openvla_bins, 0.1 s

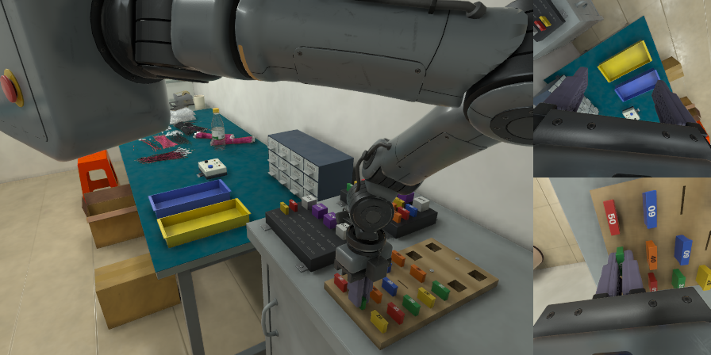R 182 234 663, 4 90 44, 89 -22 39, 9. L -248 -266 874, 3 90 44, -97 -7 23, 94. Base. Camera 550, -3 -90 -44

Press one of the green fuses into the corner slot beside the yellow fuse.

127 118 125 128 130 129 0 128 128 128 128 128 128 255 128 128 128
